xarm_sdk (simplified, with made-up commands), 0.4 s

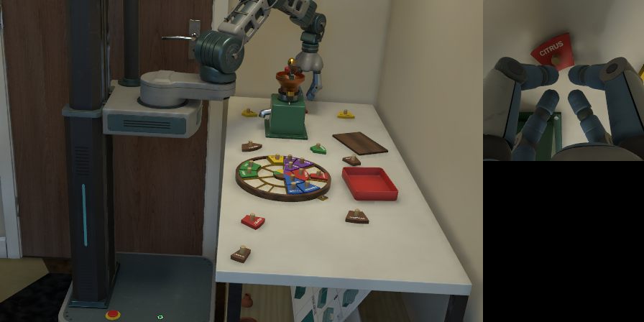R 538 345 74, 0 0 -100, 69 -72 0, 23, tips 0 -21 157, 21 0 157, 0 21 157, -21 0 157. Base. Camera 249 -1911 783, 3 92 -40, 100 -1 6
arm.set_servo_cartesian([537.8, 345.5, 74.0, -180.0, 0.2, 43.7])
arm.set_gripper_position(123)
arm.move_thumb(0.0, -21.0, 157.0)
arm.move_index(21.1, 0.0, 157.3)
arm.move_middle(0.0, 21.2, 157.2)
arm.move_ring(-20.8, 0.0, 157.2)
base.move(0.0, 0.0, 0.0)

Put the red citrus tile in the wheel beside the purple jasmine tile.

arm.set_servo_cartesian([526.6, 360.0, 47.8, -179.8, 0.0, 44.0])
arm.move_thumb(0.0, -21.7, 157.0)
arm.move_index(21.5, 0.0, 157.4)
arm.move_middle(0.0, 21.1, 157.2)
